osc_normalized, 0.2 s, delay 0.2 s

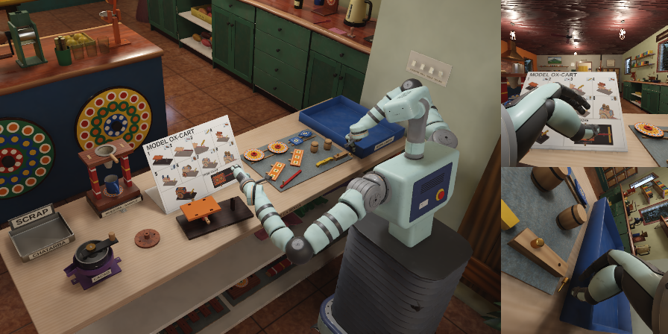R 530 -253 845, -12 -33 -94, 95 -31 -2, 7, tips 13 25 104, 13 53 105, 5 37 62. L 533 423 979, 61 -60 -52, -79 -42 -44, 30, tips 13 -18 104, 18 -60 105, 3 -60 105. Base. Camera -628 1283 2088, 63 -49 -60, -59 -81 4

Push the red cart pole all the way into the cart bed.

[0.005, -0.007, -0.019, -0.001, -0.005, 0.062, 0.74, 0.000, 0.000, 0.000, 0.000, 0.000, 0.000, 0.000, 0.000, 0.000, 0.000, 0.000, 0.000, 0.000, 0.000, 0.000, 0.25, 0.000, 0.000, 0.000, 0.000, 0.000, 0.000, 0.000, 0.000, 0.000, 0.000, 0.000, 0.000]
